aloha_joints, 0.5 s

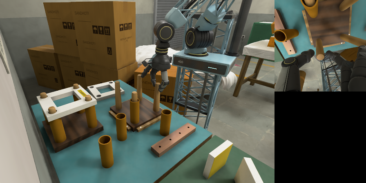R joints -54 35 -68 134 46 42 70, 500 -39 1077, -2 -6 -100, -46 -88 6, 37, tips 0 -31 176, 30 120 161, 0 29 178, -30 117 164. Torso joints 628. Base. Camera 1185 343 1453, -70 -53 -47, -60 80 0
[-0.944, 0.606, -1.189, 2.342, 0.797, 0.732, 1.224, 0.24, 0.000, -0.031, 0.176, 0.030, 0.120, 0.161, 0.000, 0.029, 0.178, -0.030, 0.117, 0.164, 0.628, 0.000, 0.000, 0.000]

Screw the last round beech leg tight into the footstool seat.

[-0.782, 0.417, -0.952, 2.378, 0.584, 0.546, 0.422, 0.25, 0.000, -0.032, 0.176, 0.030, 0.125, 0.156, 0.000, 0.029, 0.177, -0.030, 0.126, 0.156, 0.628, 0.000, 0.000, 0.000]
